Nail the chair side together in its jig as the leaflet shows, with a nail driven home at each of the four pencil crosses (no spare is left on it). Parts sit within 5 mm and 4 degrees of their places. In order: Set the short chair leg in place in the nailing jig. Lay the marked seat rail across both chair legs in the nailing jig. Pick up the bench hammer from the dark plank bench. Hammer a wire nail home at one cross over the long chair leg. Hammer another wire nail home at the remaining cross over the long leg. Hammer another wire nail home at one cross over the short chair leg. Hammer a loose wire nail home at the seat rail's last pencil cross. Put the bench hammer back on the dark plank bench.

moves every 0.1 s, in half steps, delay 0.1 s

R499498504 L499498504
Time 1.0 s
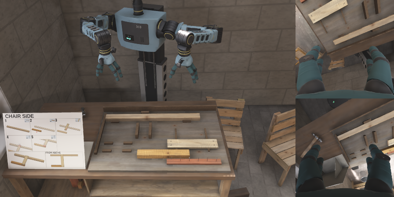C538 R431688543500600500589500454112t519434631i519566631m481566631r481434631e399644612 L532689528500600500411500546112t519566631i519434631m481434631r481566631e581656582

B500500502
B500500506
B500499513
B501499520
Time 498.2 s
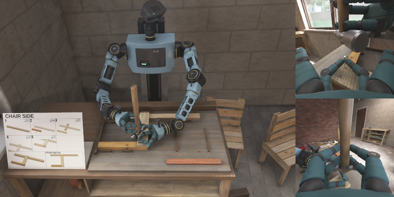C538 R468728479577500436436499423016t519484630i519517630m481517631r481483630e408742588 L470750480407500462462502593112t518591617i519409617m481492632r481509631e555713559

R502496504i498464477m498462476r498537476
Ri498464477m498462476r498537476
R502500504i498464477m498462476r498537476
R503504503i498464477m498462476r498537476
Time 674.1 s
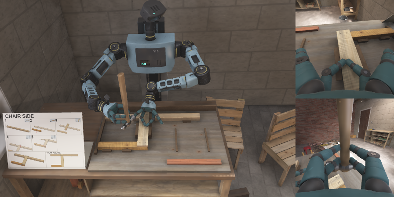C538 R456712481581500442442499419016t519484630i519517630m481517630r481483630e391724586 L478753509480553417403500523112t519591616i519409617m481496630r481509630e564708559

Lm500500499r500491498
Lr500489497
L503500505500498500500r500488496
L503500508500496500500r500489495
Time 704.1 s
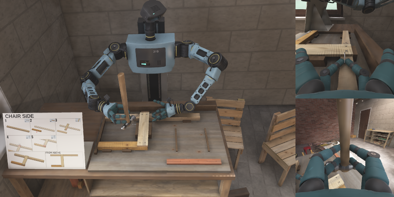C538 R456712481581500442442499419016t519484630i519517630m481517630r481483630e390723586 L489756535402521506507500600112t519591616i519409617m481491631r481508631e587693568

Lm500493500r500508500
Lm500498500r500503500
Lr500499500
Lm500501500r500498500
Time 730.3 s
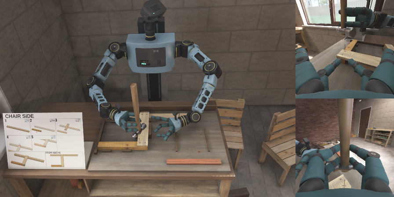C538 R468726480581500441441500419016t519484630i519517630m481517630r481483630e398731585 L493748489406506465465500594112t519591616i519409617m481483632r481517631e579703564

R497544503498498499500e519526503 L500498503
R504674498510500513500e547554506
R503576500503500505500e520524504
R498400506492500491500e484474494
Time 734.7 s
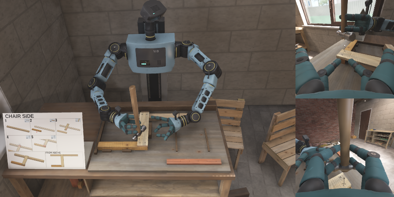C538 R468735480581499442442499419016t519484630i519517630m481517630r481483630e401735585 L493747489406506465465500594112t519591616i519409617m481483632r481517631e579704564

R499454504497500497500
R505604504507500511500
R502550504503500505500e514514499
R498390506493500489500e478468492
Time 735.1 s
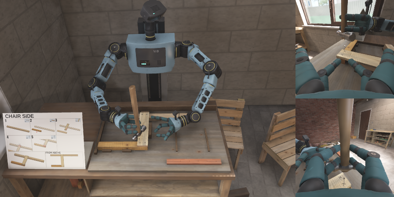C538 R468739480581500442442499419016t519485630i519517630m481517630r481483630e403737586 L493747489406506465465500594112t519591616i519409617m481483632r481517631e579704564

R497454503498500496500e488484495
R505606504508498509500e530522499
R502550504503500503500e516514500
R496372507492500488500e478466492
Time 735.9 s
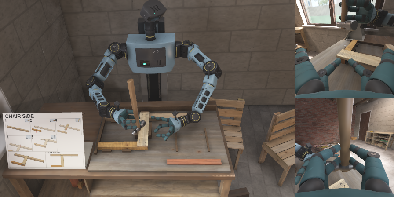C538 R468722480581496442442500419016t519485630i519517630m481517630r481483630e398730585 L493748489406506465465500594112t519591616i519409617m481483632r481517631e579704564

R502508501e505500497
Re504500495
hold
hold
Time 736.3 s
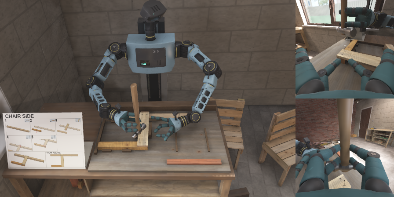C538 R468726480581500442442499419016t519485630i519517630m481517630r481483630e398731584 L493748489406506465465500594112t519591616i519409617m481483632r481517631e579704564

R496448505495500490500
R493432508490500487500
R500552503498500499500
R506680500508500512500e550554506
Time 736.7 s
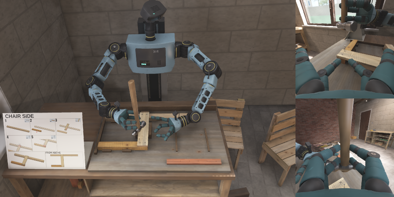C538 R468720480581495442442500419016t519485630i519517630m481517630r481483630e397730584 L493748489406506465465500594112t519591616i519409617m481483632r481517631e579704564

R503578500505500504500e521524503
R495400506493500489500e482474493
R498456506497500497500e493488496
R506610505507500511500e531526500
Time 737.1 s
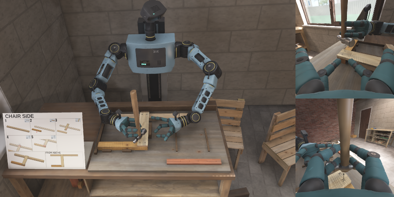C538 R468726479581495442442500419016t519485630i519517630m481517630r481483630e399733585 L493748488406506465465500594112t519591616i519409617m481483632r481517631e579704564

R503554503503500505500e516516500
R496392505493500489500e482474493
R497454503497500497500e491488498
R505604504508500509500e531524500
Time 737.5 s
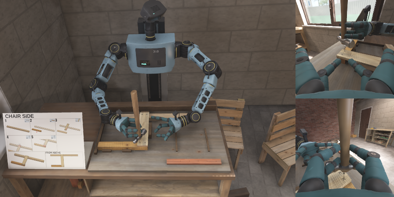C538 R468731479581497442442499419016t519485630i519517630m481517630r481483630e401735585 L493748489406506465465500594112t519591616i519409617m481483632r481517631e579704564

R503550505503500503500e514514502
R496390507492500488500e480474493
R499456504497500497500e490488497
R505604504507500511500e530524499
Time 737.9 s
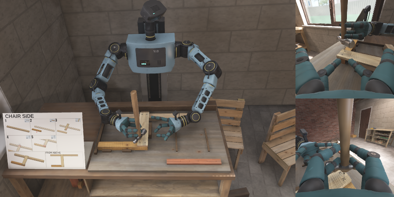C538 R468731479581496442441500419016t519485630i519517630m481517630r481483630e401735585 L493748489406506465465500594112t519591616i519409617m481483632r481517631e579704564

R502548504503500505500e516514500
R496388507492500488500t499525487i501464478m501462476r501537477e482474493
R499456504498500496500i500464477m500463477e493490496
R505606504508498509500e530524499
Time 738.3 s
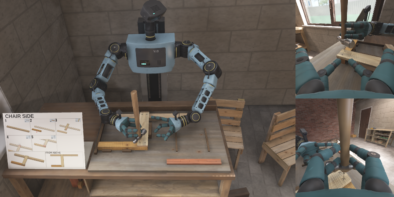C538 R468731479581497441441499419016t519485630i519517630m481517630r481483630e401735586 L493748489406506465465500594112t519591616i519409617m481483632r481517631e579704564

R502550504505498504500e516514500
R495388506492500488500e480472493
R497456503497500497500e491488498
R506604502507500511500e530524499
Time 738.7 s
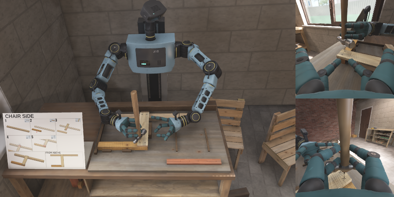C538 R468731479581496442442500419016t518484630i519517630m481517630r481483630e401735585 L493748489406506465465500594112t519591616i519409617m481483632r481517631e579704564

R505550504503500505500e516514500
R496390507493500489500e481474494
R498456506497500497500e491490498
R505604504507500511500e530524499
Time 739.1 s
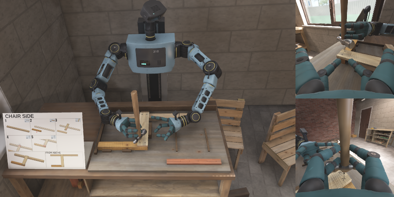C538 R468727479581495442442499419016t518485630i519517630m481517630r481483630e400734585 L493748488406506465465500594112t519591616i519409617m481483632r481517631e579704564

R503548503503500503500e516514500
R498390506492500488500e480472493
R497456503498500496500
R505604504507500511500
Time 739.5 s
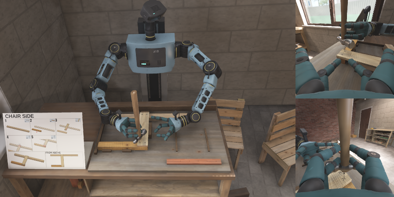C538 R468727479581495442442499419016t518484630i519517630m481517630r481483630e400734585 L493748489406506465465500594112t519591616i519409617m481483632r481517631e579704564

R502548504503500505500e516514500
R496390507493500489500e480472493
R498456506498500496500e490488497
R505606504508498509500e530522499
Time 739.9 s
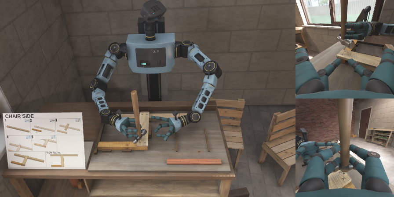C538 R468732479581497441441499419016t518484630i519517630m481517630r481483630e401735586 L493748489406506465465500594112t519591616i519409617m481483632r481517631e579704564

R503550503502500504500e516514500
R498390506492500491500e481472494
R499456504497500497500e491490498
R505604504508500509500e530522499
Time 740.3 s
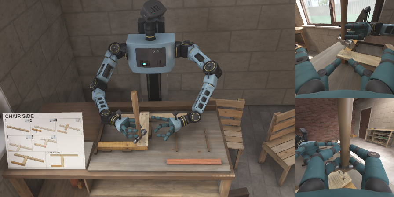C538 R468732479581497442441499419016t518484630i519517630m481517630r481483630e401735586 L493748489406506465465500594112t519591616i519409617m481483632r481517631e579704564

R502548504503500503500e516514500
R496390507493500489500e481474494
R499456504497500497500e491490498
R505604504507498511500e530524499
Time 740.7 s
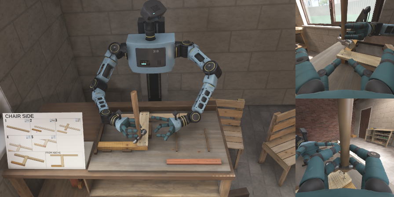C538 R468732479581497441441500419016t518484630i519517630m481517630r481483630e401735586 L493748489406506465465500594112t519591616i519409617m481483632r481517631e579704564

R502548504502500504500e514514499
R495390506493500489500e480474493
R497456503498500496500e491488498
R506604502508500509500e533522499
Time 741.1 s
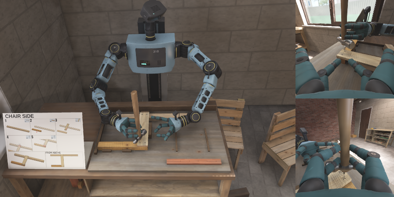C538 R468728479581495442442499419016t518485630i519517630m481517630r481483630e400734585 L493748489406506465465500594112t519591616i519409617m481483632r481517631e579704564

R505550504502500504500e516514500
R496392507492500491500e480474493
R498458506497500497500e490490497
R505604504508498509500e530522499
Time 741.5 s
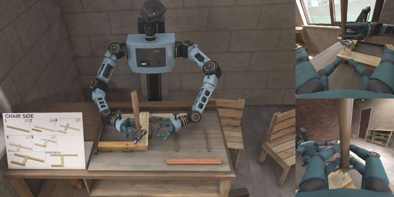C538 R468732479581497442441499419016t518484630i519517630m481517630r481483630e401735586 L493748489406506465465500594112t519591616i519409617m481483632r481517631e579704564

R502548504505500504500e516514500
R495372506492500488500e478468492
R496356507494500492500e464452490
R503444505502500504500
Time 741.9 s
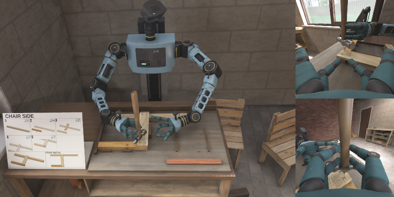C538 R468732479581497442442500419016t518485630i519517630m481517630r481483630e401735586 L493748489406506465465500594112t519591616i519409617m481483632r481517631e579704564

R505520504508500509500
R503522500505500507500
hold
hold
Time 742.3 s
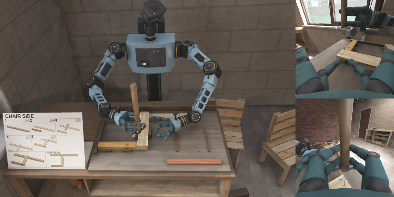C538 R468726480581500442442500419016t518484630i519517630m481517630r481483630e398731584 L493748489406506465465500594112t519591616i519409617m481483632r481517631e579704564

hold
R496458507494500492500
R495452509490500487500
R500572503498500499500
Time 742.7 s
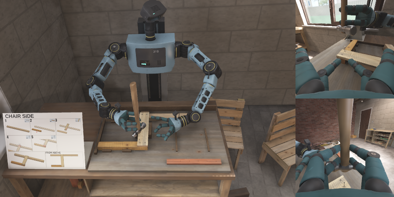C538 R468722480581496442442499419016t518484630i519517630m481517630r481483630e398731585 L493748489406506465465500594112t519591616i519409617m481483632r481517631e579704564

R507690498510500513500e556558506
R504576501505500504500e521522503
R496394507493500489500e478472495
R498456506497500497500e489488498
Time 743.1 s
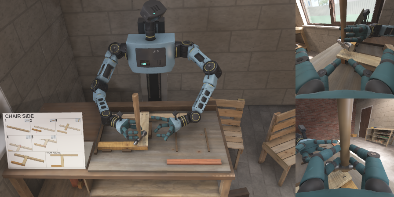C538 R468737480581499442442500419016t518484630i519517630m481517630r481483630e403737586 L493748489406506465465500594112t519591616i519409617m481483632r481517631e579704564

R505604504507500511500e530522499
R503550503503500503500e516514500
R496390507493500489500e480474493
R498458506498500496500e490492499
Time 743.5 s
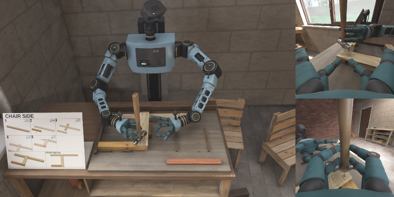C538 R468738480581499442442500419016t518484630i519517630m481517630r481483630e403737586 L493748489406506465465500594112t519591616i519409617m481483632r481517631e579704564

R505602504507498511500e530522499
R503548503502500504500e516512500
R498388506493500489500e481472492
R499458504498500496500e491490498
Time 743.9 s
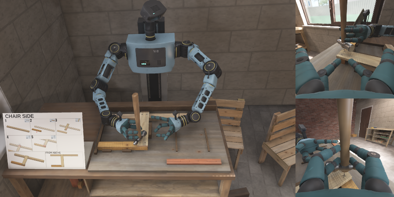C538 R468733480581497441441500419016t518485630i519517630m481517630r481483630e401735586 L493748489406506465465500594112t519591616i519409617m481483632r481517631e579704564

R505604504507500511500e531524500
R502548504502500504500e516514500
R496390507493500489500e480474493
R499458504498500496500e490490497
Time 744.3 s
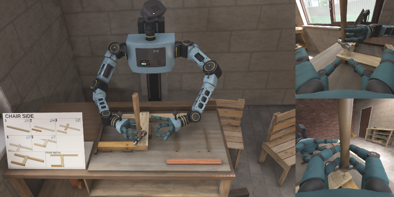C538 R468738480581499442442499419016t518484630i519517630m481517630r481483630e403737586 L493748489406506465465500594112t519591616i519409617m481483632r481517631e579704564

R506604502507498511500e531522498
R503548503502500504500e516514500
R496390507493500489500e481474494
R498458506498500496500e491490498
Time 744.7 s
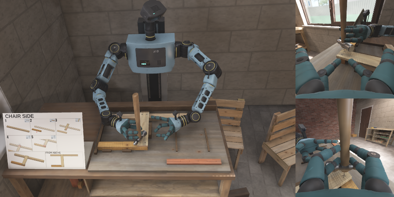C538 R468733480581497441441499419016t518484630i519517630m481517630r481483630e401736586 L493748489406506465465500594112t519591616i519409617m481483632r481517631e579704564

R505604504507500511500e531524500
R503548503502500504500e516514500
R498390506493500489500e480472493
R497458503498500496500e490488497
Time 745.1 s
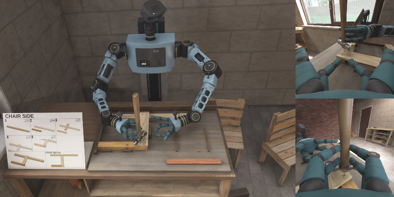C538 R468738480581499442442499419016t518484630i519517630m481517630r481483630e403737586 L493748489406506465465500594112t519591616i519409617m481483632r481517631e579704564

R505604504508498509500e533522499
R502548504502500504500e516514500
R496388507491500489500e481474494
R499456504497500497500e491490498
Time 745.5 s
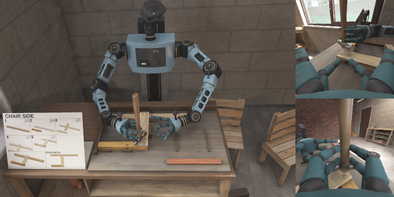C538 R468738480581499442442499419016t518484630i519517630m481517630r481483630e403737586 L493748489406506465465500594112t519591616i519409617m481483632r481517631e579704564

R506604502508500509500e531524498
R503550503505500504500e516514500
R496390507493500489500e480474493
R499456504497500497500e491490498
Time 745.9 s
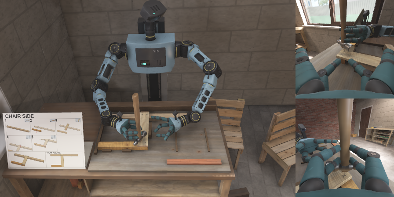C538 R468738480581499442442500419016t518484630i519517630m481517630r481483630e403737586 L493748489406506465465500594112t519591616i519409617m481483632r481517631e579704564

R505604504507500511500e531522498
R502548504503500503500e516514500
R496390507492500488500e480474493
R499456504498500496500e490490497
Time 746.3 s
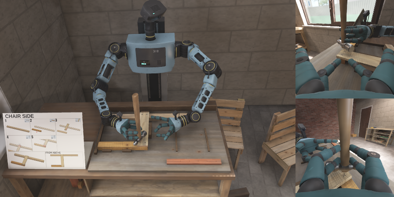C538 R468738480581499442442500419016t518484630i519517630m481517630r481483630e403737586 L493748489406506465465500594112t519591616i519409617m481483632r481517631e579704564

R506604502507498511500e531522498
R503548503503498505500e517512499
R496390507493500489500e481474494
R499456504498500496500e490490499
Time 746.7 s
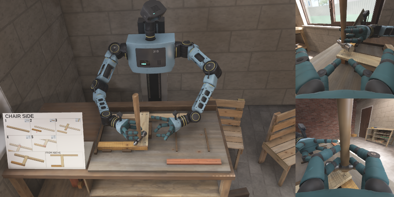C538 R468738480581499442442499419016t518484630i519517630m481517630r481483630e403737586 L493748489406506465465500594112t519591616i519409617m481483632r481517631e579704564

R505604504507500511500e531522500
R502550504502500504500e516514500
R496390507492500488500e480474493
R499456504498500496500e490490497
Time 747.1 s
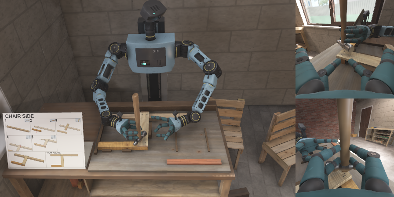C538 R468733480581497442442499419016t518484630i519517630m481517630r481483630e401736586 L493748489406506465465500594112t519591616i519409617m481483632r481517631e579704564

R506604502508500509500e531522498
R503548503503500505500
R496378507491500489500
R497384510494500492500
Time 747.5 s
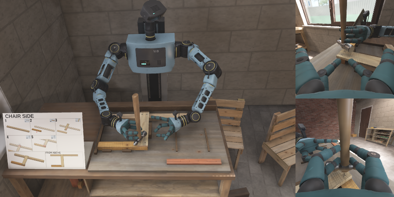C538 R468738480581499442442500419016t518484630i519517630m481517630r481483630e403737586 L493748489406506465465500594112t519591616i519409617m481483632r481517631e579704564

R502502510503500503500e496494499
R505588507508500509500
R503584503
R502550504
